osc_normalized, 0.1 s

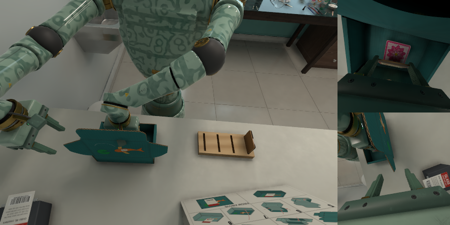R 610 -185 228, -11 21 -97, 98 18 -8, 60. L 487 -43 72, -1 -1 -100, 19 -98 1, 80. Base. Camera 759 158 682, -57 -8 -82, -21 98 5

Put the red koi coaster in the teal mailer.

[0.000, 0.000, 0.000, 0.000, 0.000, 0.000, -0.08, 0.035, 0.006, -0.044, 0.000, 0.000, 0.000, -0.36, 0.000, 0.000, 0.000]
